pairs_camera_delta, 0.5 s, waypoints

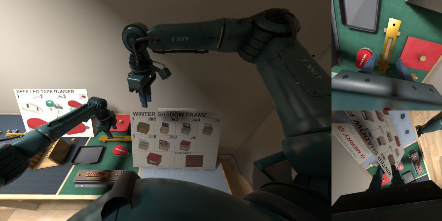R -74 -35 428, 0 73 68, -30 65 -70, 26. L -306 125 639, 0 73 68, 0 -68 73, 54. Base. Head -17 43. Camera 608, 0 -73 -68

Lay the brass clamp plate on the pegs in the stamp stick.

R: position x=+0 y=+0 z=+0 | L: position x=-1 y=+38 z=+38 rotation rx=+0.0 ry=+0.4 rz=+0.3 | base forward=+0 left=+0 turn_left=+0.0
